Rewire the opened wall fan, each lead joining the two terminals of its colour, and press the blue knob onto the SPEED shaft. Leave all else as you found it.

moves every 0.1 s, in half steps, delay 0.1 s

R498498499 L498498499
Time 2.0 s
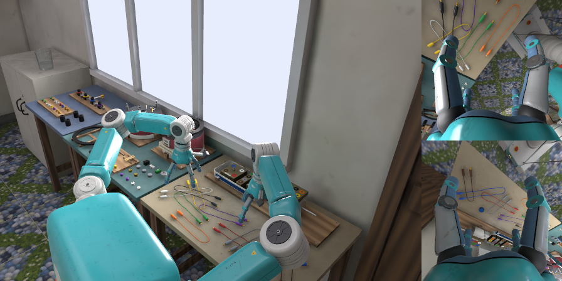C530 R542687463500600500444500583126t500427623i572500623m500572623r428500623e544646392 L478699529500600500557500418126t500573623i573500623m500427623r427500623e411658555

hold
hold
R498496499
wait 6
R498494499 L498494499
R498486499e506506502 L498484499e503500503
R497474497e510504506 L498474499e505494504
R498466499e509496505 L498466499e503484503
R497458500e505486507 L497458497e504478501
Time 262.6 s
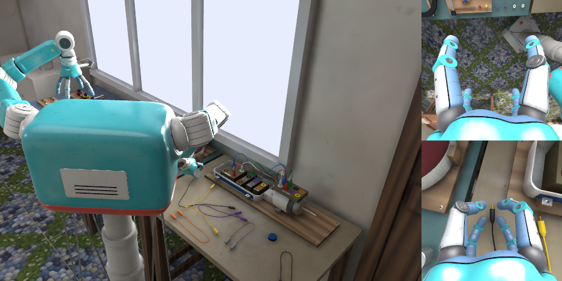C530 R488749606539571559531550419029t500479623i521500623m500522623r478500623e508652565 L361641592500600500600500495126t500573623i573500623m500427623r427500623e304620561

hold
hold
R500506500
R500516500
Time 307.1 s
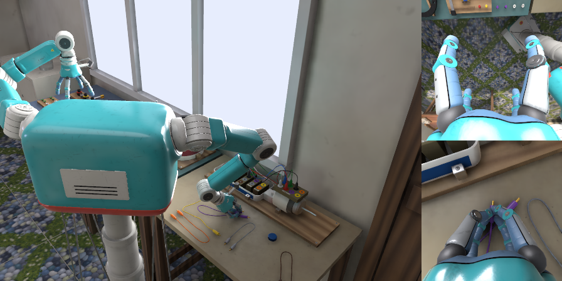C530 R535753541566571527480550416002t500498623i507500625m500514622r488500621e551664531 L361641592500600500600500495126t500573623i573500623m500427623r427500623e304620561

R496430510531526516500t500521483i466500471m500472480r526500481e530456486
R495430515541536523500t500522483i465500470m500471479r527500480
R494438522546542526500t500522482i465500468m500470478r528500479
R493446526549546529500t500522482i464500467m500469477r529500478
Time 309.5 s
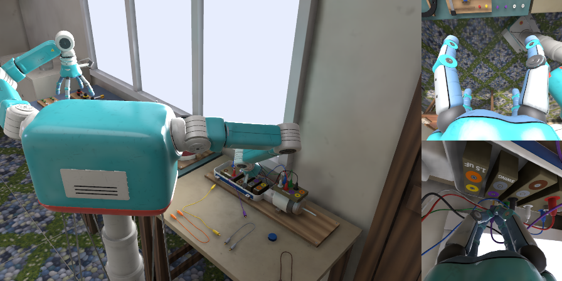C530 R557734580538575553457464582001t500500622i506500625m500514622r488500621e567645507 L361641592500600500600500495126t500573623i573500623m500427623r427500623e304620561

hold
hold
hold
hold
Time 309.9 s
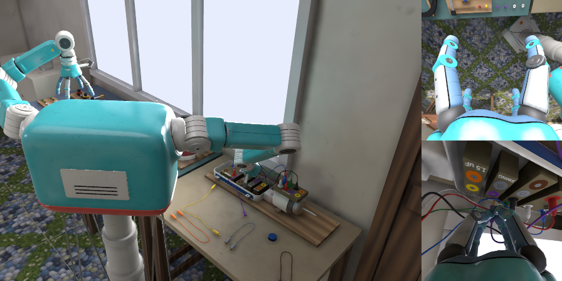C530 R557734580538575553456464582001t500500622i506500625m500514622r488500621e567645507 L361641592500600500600500495126t500573623i573500623m500427623r427500623e304620561

hold
hold
hold
hold
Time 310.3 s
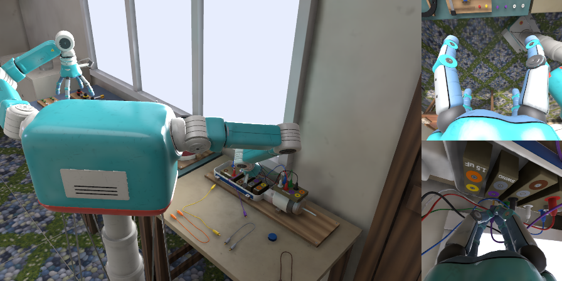C530 R557734580538575553456464582001t500500622i506500625m500514622r488500621e567645507 L361641592500600500600500495126t500573623i573500623m500427623r427500623e304620561

hold
hold
hold
hold
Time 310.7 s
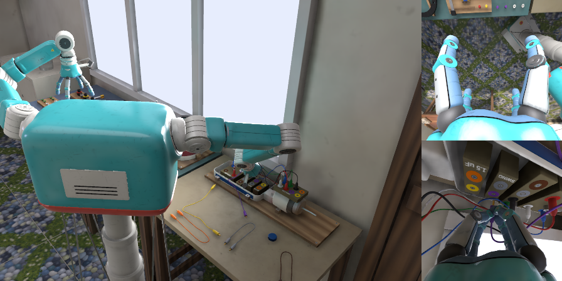C530 R557734580538575553456464582001t500500622i506500625m500514622r488500621e567645507 L361641592500600500600500495126t500573623i573500623m500427623r427500623e304620561

hold
hold
hold
hold
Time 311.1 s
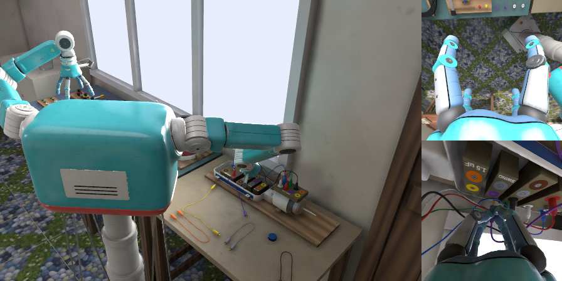C530 R557734580538575553456464582001t500500622i506500625m500514622r488500621e567645507 L361641592500600500600500495126t500573623i573500623m500427623r427500623e304620561

hold
hold
hold
hold
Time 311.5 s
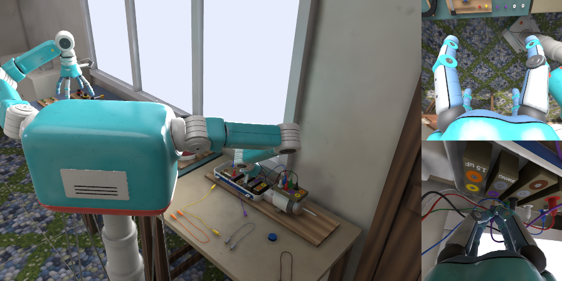C530 R557734580538575553456464582001t500500622i506500625m500514622r488500621e567645507 L361641592500600500600500495126t500573623i573500623m500427623r427500623e304620561

hold
hold
R503504497507506501500
R504510495511510502500
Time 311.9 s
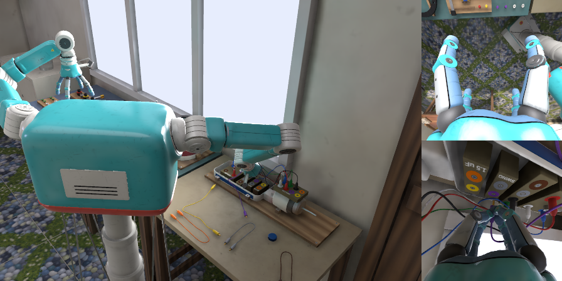C530 R557735580539574554458462582001t500500622i506500625m500514622r488500621e567646507 L361641592500600500600500495126t500573623i573500623m500427623r427500623e304620561

R504514495510508501500
R501512498
R500510500
R498508499
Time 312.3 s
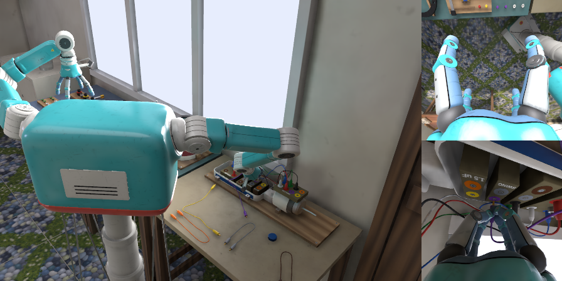C530 R558738579541572556461459582001t500500622i506500625m500514622r488500621e566649506 L361641592500600500600500495126t500573623i573500623m500427623r427500623e304620561

R500508497
R500508497
Rt500524480i462500463m500467474r531500475
Rt500526476i459500457m500464468r534500469
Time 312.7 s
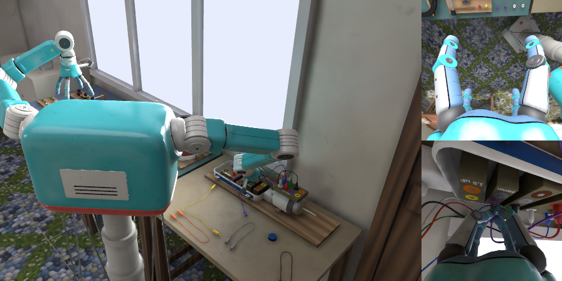C530 R558739579541572556461458582001t500500622i506500625m500514622r488500621e566650506 L361641592500600500600500495126t500573623i573500623m500427623r427500623e304620561

Rt500529473i457500451m500461464r537500465
Rt500530471i457500448m500460461r538500462
hold
hold
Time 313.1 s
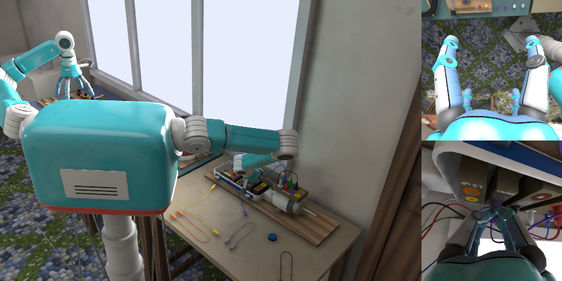C530 R558739579541572556461459582000t500500622i506500624m500514622r488500621e566651506 L361641592500600500600500495126t500573623i573500623m500427623r427500623e304620561

R501500498499498502500
R501500498497498500500
R501504498t500529471
R501508498
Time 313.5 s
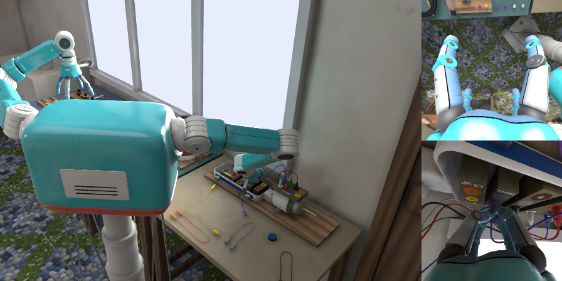C530 R558739579540573556460459582000t500500621i506500624m500514622r488500621e566650506 L361641592500600500600500495126t500573623i573500623m500427623r427500623e304620561

R501514498
R501518498
R501520498
R501520498
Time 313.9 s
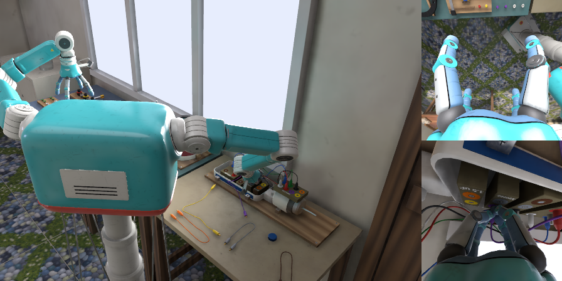C530 R558741579541572556460459582000t500501621i506500624m500514622r488500621e565652507 L361641592501600500600499495126t500573623i573500623m500427623r427500623e304620561

R501522498
R501524498
hold
R501524498
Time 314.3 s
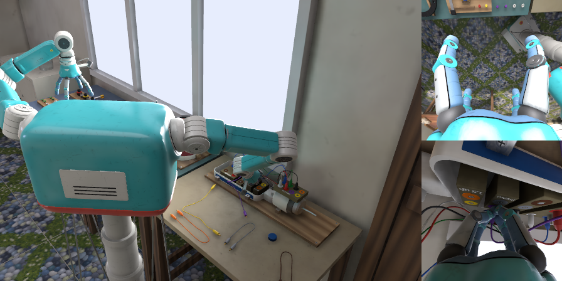C530 R558741579541571557459459581000t500501621i506500624m500515622r489500621e565653507 L360641591501600500600499495126t500573623i573500623m500427623r427500623e304620561

Rt500528472
hold
hold
R501512498e498498509
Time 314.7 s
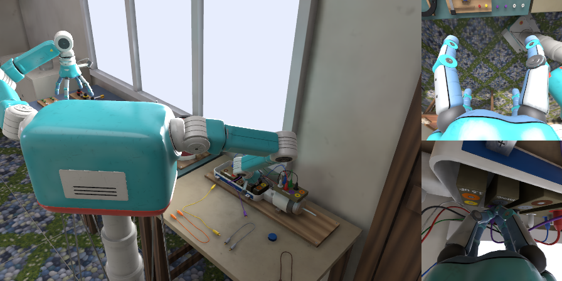C530 R558741579541571557459458581000t500501621i506500624m500515622r489500621e565653507 L360641591501600500600499495126t500573623i573500623m500427623r427500623e304620561

R501502498
R501496498
R501492498
hold
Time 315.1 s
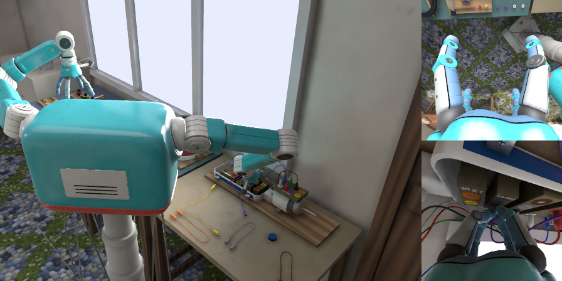C530 R558741579540573555460460582000t500501621i506500624m500515622r489500621e565651507 L361641592500600500600500495126t500573623i573500623m500427623r427500623e304620561

Rt500526476i458500454m500461465r535500466
Rt500517485i467500469m500468476r528500477
R500496500t500497497i490500490m500487493r510500494
Rt500482502i510500498m500502500r494500501
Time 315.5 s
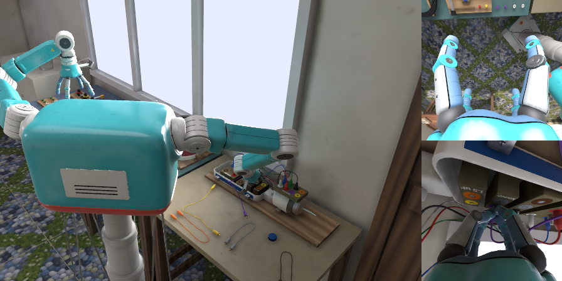C530 R558741579540573555460460582001t500500621i507500624m500514622r489500622e565651507 L361641592500600500600500495126t500573623i573500623m500427623r427500623e304620561

Rt500481503i512500499m500505501r492500502
Rm500505501r491500502
Rr493500501
Rt500498500r497500501
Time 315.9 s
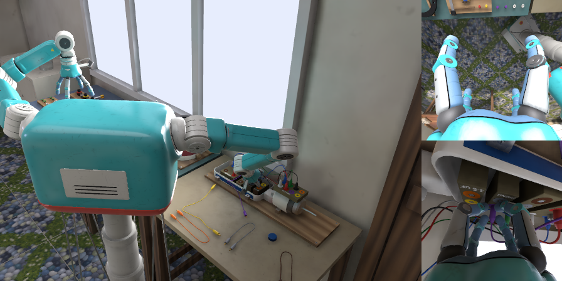C530 R558740579540573555460460582024t500482623i517500622m500519623r481500623e565651507 L361641592500600500600500495126t500573623i573500623m500427623r427500623e304620561

R500498497r501500500
Ri502500501m500499500
Rm500499500
hold
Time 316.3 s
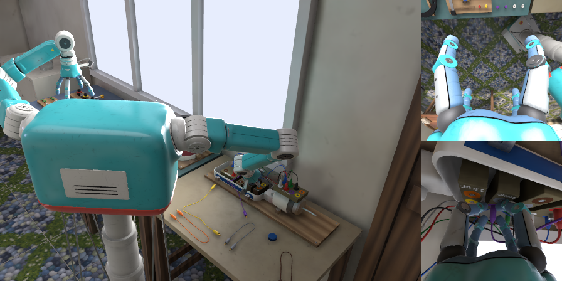C530 R558740579540573555460460582024t500481623i518500623m500519623r481500623e566650507 L361641592500600500600500495126t500573623i573500623m500427623r427500623e304620561

R500500497i502500501
hold
Ri503500501
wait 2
R492488488i504500502m500499499
R484474476497500500500
R477462459486498498500i502500501
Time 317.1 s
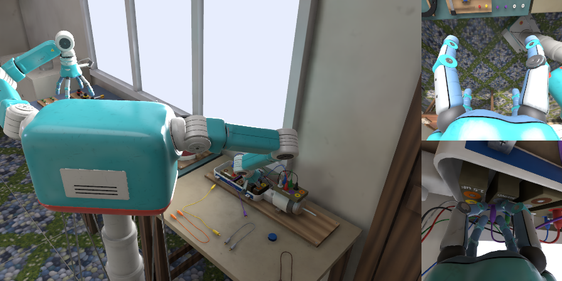C530 R557739577540573555460460582024t500481623i520500624m500519623r482500623e566649506 L361641592500600500600500495126t500573623i573500623m500427623r427500623e304620561

R470462443469496497500i499500499
R470472440449492498500i498500499m500500501
R476484445438490499500t500497500i501500499m500503501r497500500
R482494450434488503500
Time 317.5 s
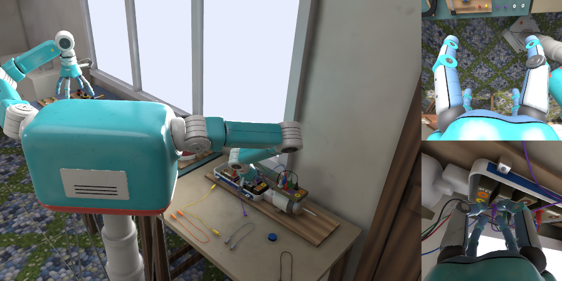C530 R551733566539585535456484589024t500481623i519500623m500519623r482500623e567640508 L361641592500600500600500495126t500573623i573500623m500427623r427500623e304620561

R484500454432488508500m500503500
R485504456433486511500
R485506456433486513500i501500500
R485510456433486519500
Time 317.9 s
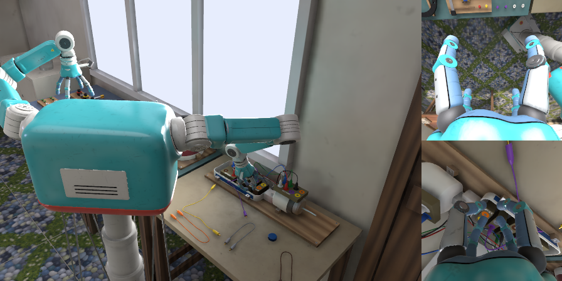C530 R548734555533594493448524582029t500478623i521500623m500521623r479500623e565640515 L361641592500600500600500495126t500573623i573500623m500427623r427500623e304620561

R485514456435486523500
R485520456437486527500
R485526456438488529500
R489538461443490530500
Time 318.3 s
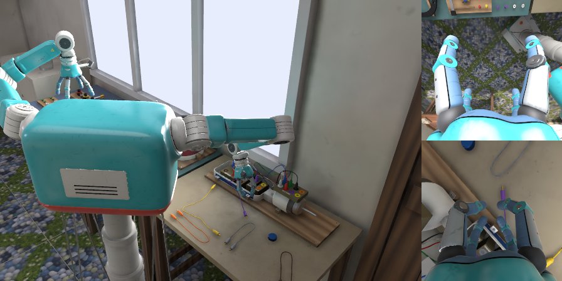C530 R544738545519586452434547558030t500478623i522500623m500522623r479500623e561647523 L361641592500600500600500495126t500573623i573500623m500427623r427500623e304620561

R491546468451492529500
R494544479471496518500
R499536492e480530517
R500518497500500500500
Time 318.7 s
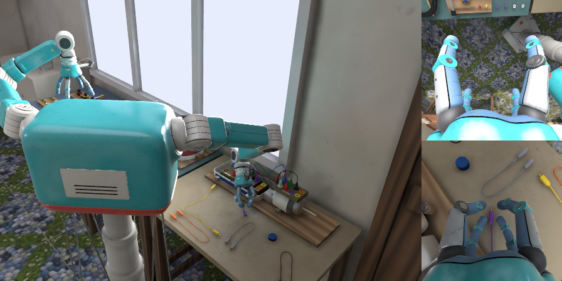C530 R542747539509571430424550541030t500478623i522500623m500522623r479500623e555658528 L361641592500600500600500495126t500573623i573500623m500427623r427500623e304620561

R500504500
hold
hold
hold
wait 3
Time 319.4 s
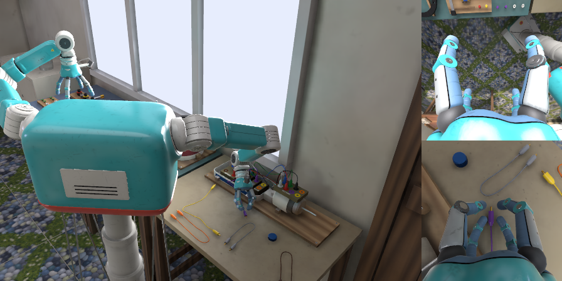C530 R543748539509571430424550541030t500478623i522500623m500522623r479500623e554659529 L361641592500600500600500495126t500573623i573500623m500427623r427500623e304620561

R500496500
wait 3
R500506500
R500516503
R500528503
R502532504500498500500
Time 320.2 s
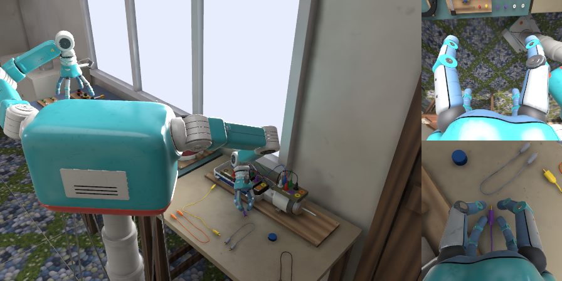C530 R543751540509571430424550541030t500478623i522500623m500522623r479500623e553661530 L361641592500600500600500495126t500573623i573500623m500427623r427500623e304620561

R502526501
R500516500
R500512497t500504500i496500500m500498501r502500501
Rt500505500i495500500r502500501
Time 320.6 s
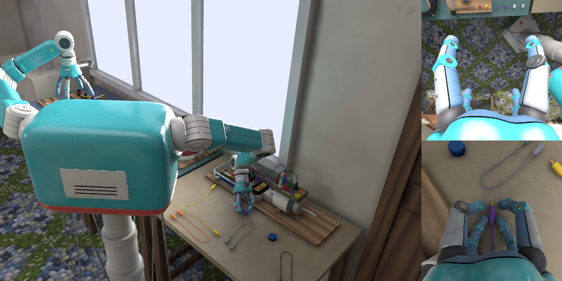C530 R543755540510571430423550540025t500478623i522500623m500517621r483500622e551664531 L361641592501600500600499495126t500573623i573500623m500427623r427500623e304620561

Rt500505500i495500500m500504502r496500502
Rt500505500i495500500
Rt500505500i495500500
Rt500505500i495500500
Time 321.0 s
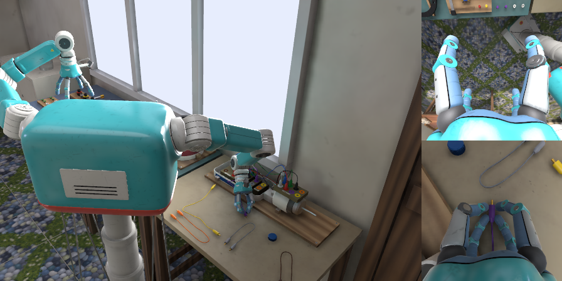C530 R543755541510571430423550540017t500485623i516500623m500515621r485500621e551664531 L361641592501600500600500495126t500573623i573500623m500427623r427500623e304620561

Rt500505500i495500500
Rt500505500i495500500
Rt500505500i494500500
Rt500505500i494500500
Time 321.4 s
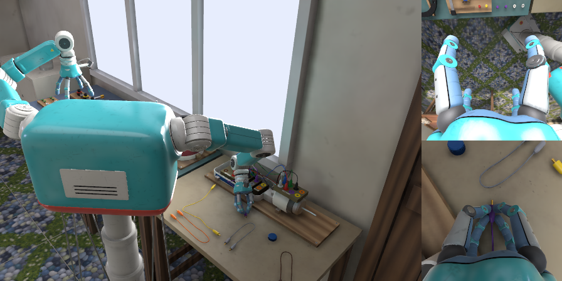C530 R543755541510571430423550540011t500491623i511500624m500515621r485500621e551664531 L361641592501600500600500495126t500573623i573500623m500427623r427500623e304620561

Rt500505500i494500500
Rt500502499i497500498m500503501r498500501
Rt500513491i479500486m500485493r516500492
Rt500524479i465500467m500470478r531500477
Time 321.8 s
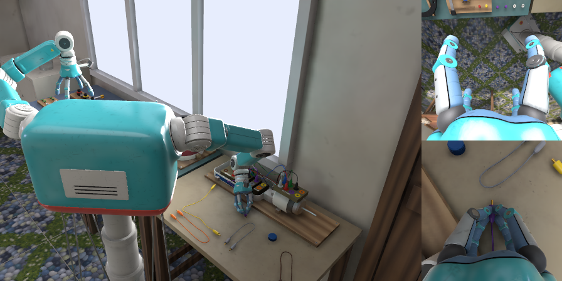C530 R543755540510571430423550540008t500493624i508500624m500515621r485500621e551664531 L361641592501600500600500495126t500573623i573500623m500427623r427500623e304620561

Rt500530470i460500453m500462465r538500464
Rt500528473m500464466
hold
Rt500526475i461500454
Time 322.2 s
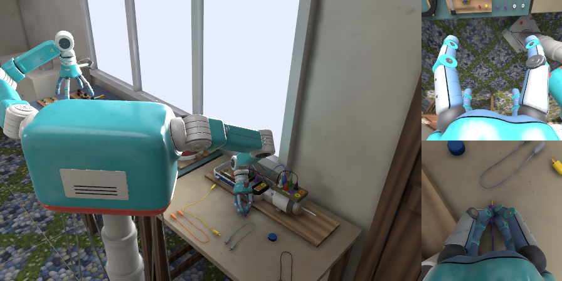C530 R543755540510570430423550540002t500497620i506500623m500513620r487500621e550664531 L361641592500600500600500495126t500573623i573500623m500427623r427500623e304620561

hold
hold
Re500514487
Re501526474
Re501532469
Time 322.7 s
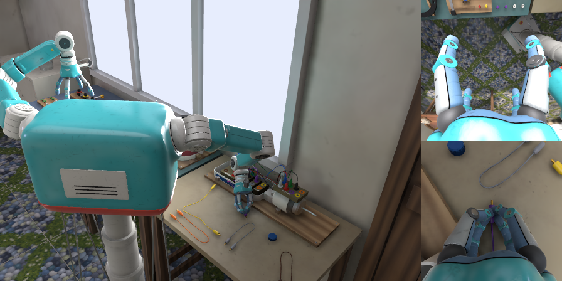C530 R543755540510570430423550540002t500497620i506500623m500513620r487500621e550666528 L361641592500600500600500495126t500573623i573500623m500427623r427500623e304620561

Re498534469
Re496534470
Rm500464466e495534469
Re492536469
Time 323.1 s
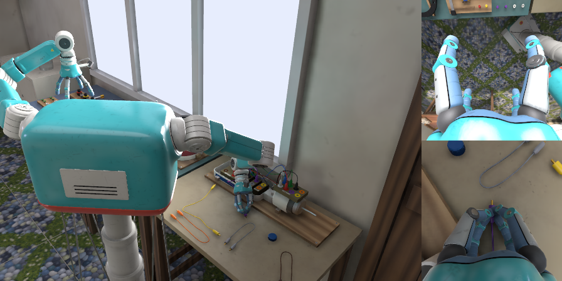C530 R543755540510570429423551540002t500498620i506500623m500513620r487500621e550673523 L361641592500600500600500495126t500573623i573500623m500427623r427500623e304620561

Re488536471
Re487536473
Re484536473
R501502496e485534474
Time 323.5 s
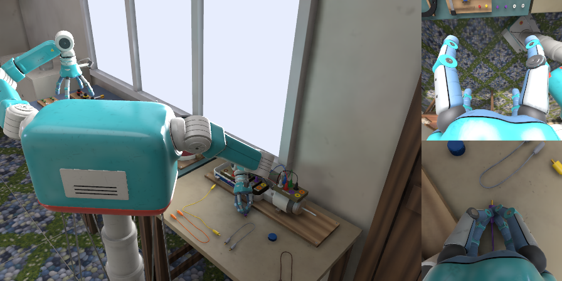C530 R543755540510570429423550540002t500498620i506500623m500513620r487500621e547680517 L361641592500600500600500495126t500573623i573500623m500427623r427500623e304620561

R501488496e494520476
R507468495504500501500i461500455e514498472
R523438491520502501500t500523480i463500461m500466471r534500470
R542416486537502503500t500518486i468500471m500472479r528500478
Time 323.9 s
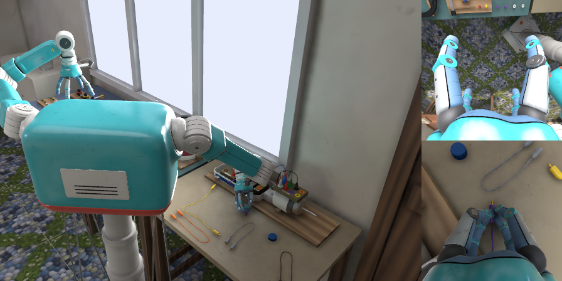C530 R545749540509574434423547543001t500498620i506500622m500513620r488500621e551679510 L361641592500600500600500495126t500573623i573500623m500427623r427500623e304620561

R558414479553502503500t500519485i467500470m500471478r529500477
R566424475560504504500
R563438476560504504500t500522481i464500464m500468473r532500472
R558448479556502506500t500518486i469500472m500473480r527500479
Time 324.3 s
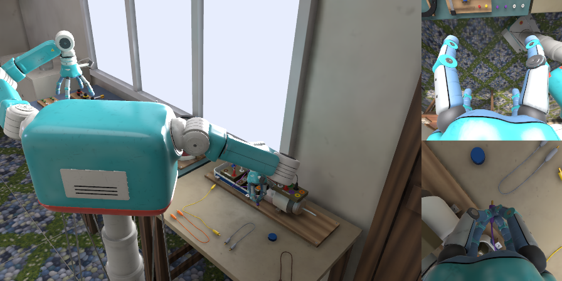C530 R558734536506595469423524560002t500498620i506500622m500514620r488500621e565659485 L361641592500600500600500495126t500573623i573500623m500427623r427500623e304620562

R554456481553502506500e511416393
R553460482553502506500e487460383
R554460481554502505500t500519485i468500470m500471479r529500478e470488376
R565456477559504506500t500520483i466500467m500470476r530500475e454504373
